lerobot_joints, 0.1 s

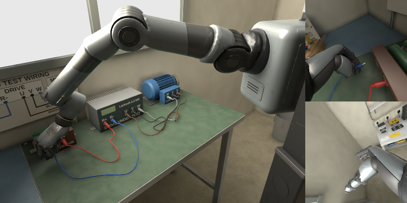R joints 6 86 51 122 -100 92 -56, 451 -306 566, 76 52 -39, 42 -85 -32, 96, tips 17 -13 122, 29 106 123, 6 107 125, -18 107 121. L joints 25 112 -97 67 -77 32 -69, 163 827 63, 19 12 -97, 67 -74 4, 7, tips 17 -36 123, 25 -59 125, 6 -59 124, -14 -43 56. Torso joints 676. Base. Camera -475 517 566, 88 -11 -46, -14 -99 -3
{"right_j1.pos": 5.8, "right_j2.pos": 86.2, "right_j3.pos": 51.0, "right_j4.pos": 121.7, "right_j5.pos": -99.6, "right_j6.pos": 91.8, "right_j7.pos": -56.1, "right_grip.pos": 100, "right_thumb_x.pos": 16.8, "right_thumb_y.pos": -12.7, "right_thumb_z.pos": 121.9, "right_index_x.pos": 29.1, "right_index_y.pos": 106.0, "right_index_z.pos": 123.5, "right_middle_x.pos": 5.6, "right_middle_y.pos": 107.0, "right_middle_z.pos": 124.6, "right_ring_x.pos": -18.0, "right_ring_y.pos": 106.8, "right_ring_z.pos": 121.1, "left_j1.pos": 24.7, "left_j2.pos": 111.5, "left_j3.pos": -97.3, "left_j4.pos": 66.8, "left_j5.pos": -77.3, "left_j6.pos": 32.1, "left_j7.pos": -69.3, "left_grip.pos": 7, "left_thumb_x.pos": 16.8, "left_thumb_y.pos": -35.8, "left_thumb_z.pos": 123.4, "left_index_x.pos": 24.5, "left_index_y.pos": -58.7, "left_index_z.pos": 125.0, "left_middle_x.pos": 5.6, "left_middle_y.pos": -59.4, "left_middle_z.pos": 123.9, "left_ring_x.pos": -13.5, "left_ring_y.pos": -42.7, "left_ring_z.pos": 56.5, "t1.pos": 675.6, "forward.pos": 0.0, "left.pos": 0.0, "turn_left.pos": 0.0}

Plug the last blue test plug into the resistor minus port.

{"right_j1.pos": 5.9, "right_j2.pos": 86.5, "right_j3.pos": 50.7, "right_j4.pos": 121.6, "right_j5.pos": -99.6, "right_j6.pos": 91.6, "right_j7.pos": -55.8, "right_grip.pos": 100, "right_thumb_x.pos": 16.8, "right_thumb_y.pos": -12.7, "right_thumb_z.pos": 121.9, "right_index_x.pos": 29.1, "right_index_y.pos": 105.9, "right_index_z.pos": 123.5, "right_middle_x.pos": 5.6, "right_middle_y.pos": 107.0, "right_middle_z.pos": 124.6, "right_ring_x.pos": -18.0, "right_ring_y.pos": 106.8, "right_ring_z.pos": 121.1, "left_j1.pos": 22.5, "left_j2.pos": 115.7, "left_j3.pos": -97.1, "left_j4.pos": 75.4, "left_j5.pos": -91.5, "left_j6.pos": 21.4, "left_j7.pos": -56.9, "left_grip.pos": 0, "left_thumb_x.pos": 18.9, "left_thumb_y.pos": -50.9, "left_thumb_z.pos": 118.1, "left_index_x.pos": 23.6, "left_index_y.pos": -49.7, "left_index_z.pos": 122.0, "left_middle_x.pos": 5.6, "left_middle_y.pos": -53.9, "left_middle_z.pos": 121.5, "left_ring_x.pos": -13.4, "left_ring_y.pos": -42.8, "left_ring_z.pos": 56.4, "t1.pos": 675.5, "forward.pos": 0.0, "left.pos": 0.0, "turn_left.pos": 0.0}
